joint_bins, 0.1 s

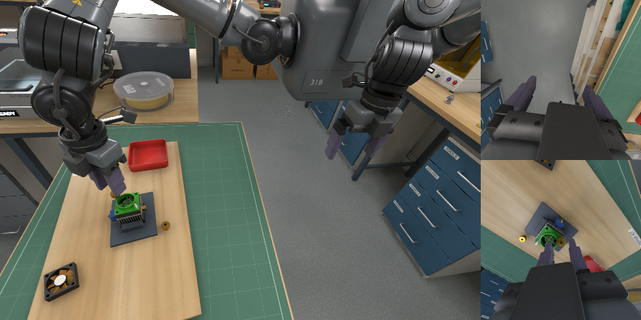R joints 11 117 -25 104 -70 22 129, 321 -603 119, 1 0 -100, -49 -87 0, 32. L joints 134 2 -105 115 -58 34 -152, 315 -58 181, 0 0 -100, 0 -100 0, 94. Torso joints 630. Base. Camera 665 -399 520, -70 15 -70, 15 99 7

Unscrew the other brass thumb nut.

128 128 128 128 128 128 128 86 128 128 128 128 128 128 128 255 128 128 128 128
